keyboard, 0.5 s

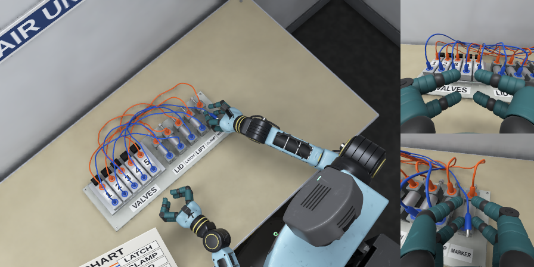R -33 1622 634, -68 54 49, 59 0 81, 11, tips 19 -14 131, 19 14 131, -19 14 130, -19 -11 130. L -177 1580 341, -72 18 67, 68 0 73, 16, tips 19 16 109, 19 -16 109, -19 -16 109, -19 16 109. Base. Camera 1703, -4 94 33, 100 4 0

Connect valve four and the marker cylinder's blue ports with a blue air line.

R> d22 f10 s19 i4 e1 j5 x1 L> x1
